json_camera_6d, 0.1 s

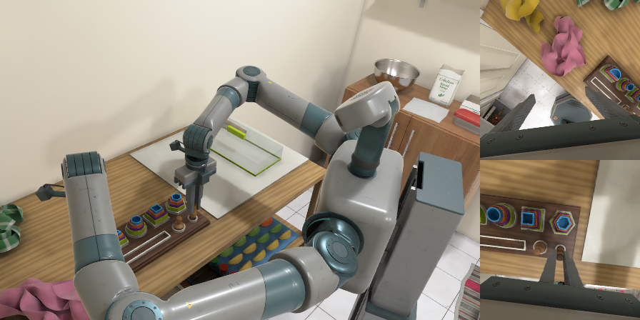R -147 148 1401, -11 81 58, 68 -36 63, 16. L -325 230 997, -10 81 58, -13 -59 80, 128. Base. Camera 1023, 11 -81 -58
{"right": {"position": [-0.147, 0.148, 1.401], "rotation": [-0.720, -0.465, 0.514, 0.685, -0.360, 0.633], "gripper": 0.016}, "left": {"position": [-0.325, 0.230, 0.997], "rotation": [-0.986, -0.008, -0.165, -0.129, -0.586, 0.800], "gripper": 0.128}, "base": [0.000, 0.000, 0.000]}

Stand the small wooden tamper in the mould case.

{"right": {"position": [-0.147, 0.151, 1.403], "rotation": [-0.720, -0.466, 0.514, 0.685, -0.359, 0.634], "gripper": 0.000}, "left": {"position": [-0.325, 0.230, 0.997], "rotation": [-0.986, -0.008, -0.165, -0.129, -0.585, 0.800], "gripper": 0.128}, "base": [0.000, 0.000, 0.000]}
